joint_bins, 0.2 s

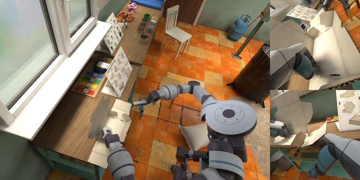R joints 58 61 -34 120 59 -40 62, 689 -182 -6, 3 70 -71, 100 -5 -1, 94, tips 21 1 153, 30 115 154, 6 115 154. L joints 127 45 -102 97 79 -37 -13, 852 117 23, 29 12 -95, -42 91 -1, 0, tips 21 -44 152, 26 -60 153, 6 -62 153. Torso joints 268. Base. Camera 629 639 1328, 8 -64 -77, -95 -27 13

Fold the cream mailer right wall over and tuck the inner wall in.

126 119 136 141 96 111 160 200 128 128 128 128 128 128 128 128 128 128 128 128 128 128 128 128 0 128 128 128 128 128 128 128 128 128 128 128 128 128
